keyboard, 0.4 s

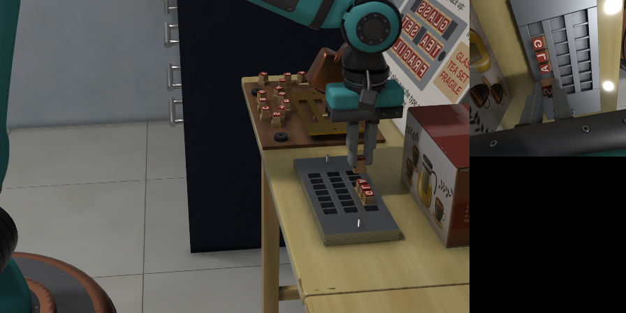R 190 536 1028, 0 100 0, -99 0 -11, 14. Camera 606, -1 46 89, 100 2 0

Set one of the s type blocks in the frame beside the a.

> d1 w1 x14
